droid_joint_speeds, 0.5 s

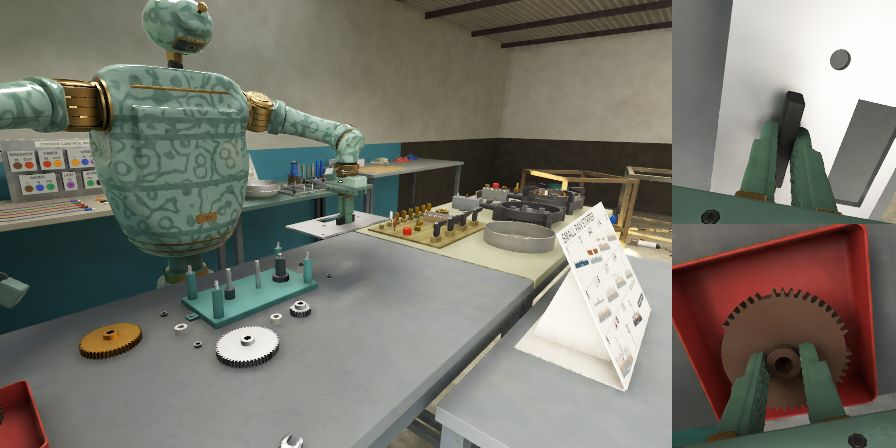R joints 92 59 -115 61 -99 77 -110, 503 -525 80, 0 0 -100, 100 -3 0, 25. L joints 66 61 -70 119 111 -111 0, 400 281 143, 0 0 -100, -100 3 0, 11. Torso joints 370. Base. Camera 1049 -484 399, -64 72 -26, 74 67 1

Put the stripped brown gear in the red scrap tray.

[-0.25, -0.12, 0.07, -0.22, 0.12, -0.18, -0.03, 0.87, 0.00, 0.00, 0.00, 0.00, 0.00, 0.00, 0.00, 1.00, 0.000, 0.000, 0.000, 0.000]
